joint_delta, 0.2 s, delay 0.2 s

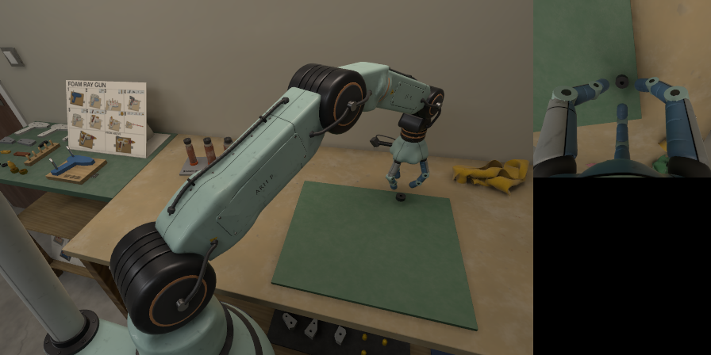R joints 34 56 55 4 64 5, 544 -374 80, 1 0 -100, 76 -65 1, 42, tips 0 -29 146, 25 14 146, -25 15 147. Torso joints 300. Base. Camera -204 -253 664, 73 29 -62, 30 -95 -9

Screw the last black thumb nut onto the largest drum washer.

R505509484495507483499t500500500i500500500m500500501 B500500500
